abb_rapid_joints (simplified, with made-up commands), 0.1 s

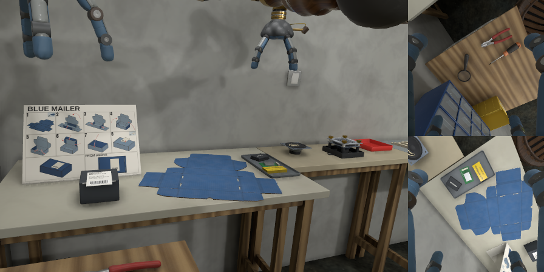R joints 43 102 -83 85 102 -97 -47, 758 -255 457, 0 0 -100, 0 100 0, 195, tips 0 -110 179, 109 0 179, 0 109 179, -109 0 179. L joints -3 99 73 115 -106 -101 -24, 398 640 466, 0 0 -100, 0 -100 0, 195, tips 0 110 179, 110 0 179, 0 -110 179, -110 0 179. Torso joints 451. Base. Camera -148 683 457, 81 -54 -24, -55 -84 5
T_ROB_R: MoveAbsJ [43.2,102.5,-83.3,85.1,101.9,-97.4,-46.6], v10, fine, tool0;
T_ROB_R: g_MoveTo 195.4;
T_ROB_R: Set_thumb [0.0,-109.6,178.9];
T_ROB_R: Set_index [109.4,0.0,179.0];
T_ROB_R: Set_middle [0.0,109.4,179.0];
T_ROB_R: Set_ring [-109.4,0.0,179.0];
T_ROB_L: MoveAbsJ [-3.4,99.4,73.4,114.9,-105.7,-100.9,-24.4], v10, fine, tool0;
T_ROB_L: g_MoveTo 195.4;
T_ROB_L: Set_thumb [0.0,109.8,178.8];
T_ROB_L: Set_index [109.8,0.0,178.8];
T_ROB_L: Set_middle [0.0,-109.9,178.8];
T_ROB_L: Set_ring [-109.9,0.0,178.8];
Set_torso [451.3];
Set_base [0.0,0.0,0.0];

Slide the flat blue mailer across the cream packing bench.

T_ROB_R: MoveAbsJ [43.4,102.4,-83.3,85.1,101.9,-97.5,-46.8], v60, fine, tool0;
T_ROB_L: MoveAbsJ [-3.7,99.5,73.1,115.3,-105.8,-100.9,-24.5], v300, fine, tool0;
Set_base [6.5,24.9,-2.5];
